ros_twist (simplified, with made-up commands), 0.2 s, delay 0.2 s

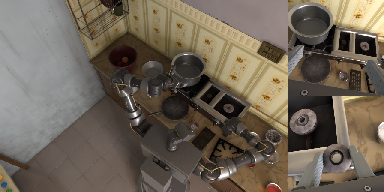R 590 -241 1062, 67 -3 -74, -5 -100 0, 46. L 423 193 1515, 74 -10 -66, -14 -99 0, 110. Base. Camera -325 -173 2692, 37 35 -86, 60 -80 -6

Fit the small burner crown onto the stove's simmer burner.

right_twist: {linear: {x: 0.107, y: 0.206, z: 0.008}, angular: {x: -0.01, y: 0.00, z: 0.01}}
right_gripper: {position: 0.041}
left_twist: {linear: {x: 0.000, y: 0.000, z: 0.000}, angular: {x: 0.00, y: 0.00, z: 0.00}}
left_gripper: {position: 0.110}
cmd_vel: {linear: {x: 0.000, y: 0.000}, angular: {z: 0.00}}
